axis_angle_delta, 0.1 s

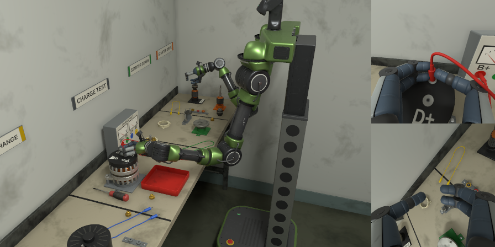R 581 -329 258, 71 -7 -70, -52 -72 -46, 25, tips 0 -22 130, 12 21 131, -12 21 131. L 648 461 171, 97 17 -16, 16 -98 -10, 5, tips 0 10 126, 12 -11 131, -12 -12 131. Base. Camera -121 1607 964, 32 -84 -44, -94 -35 -2

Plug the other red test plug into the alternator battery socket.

right position: 0.0 0.0 0.0; gripper: 2.6; thumb: 0.0 0.0 0.0; index: 0.0 0.0 0.0; middle: 0.0 0.0 0.0
left position: -0.2 -0.1 -0.3; rotation: -1.00 -0.03 0.03 0.4; gripper: 0.0; thumb: 0.0 -1.3 -0.9; index: 0.0 1.3 -0.8; middle: 0.0 1.4 -0.8
base: 0.0 0.0 0.0
